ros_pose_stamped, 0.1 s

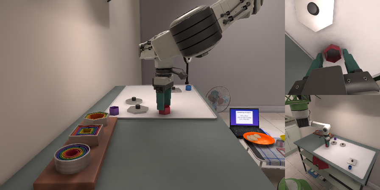R 603 23 39, 0 0 -100, -21 -98 0, 58. Base. Camera 446 818 289, 29 -92 -25, -96 -29 -3
pose: {position: {x: 0.6026, y: 0.0227, z: 0.0391}, orientation: {x: 0.994, y: -0.105, z: 0.001, w: 0.002}}
gripper: {position: 0.0582}
base: {forward: 0.0000, left: 0.0000, turn_left: 0.000}

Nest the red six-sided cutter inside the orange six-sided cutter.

gripper: {position: 0.0432}
base: {forward: 0.0000, left: -0.0001, turn_left: 0.000}
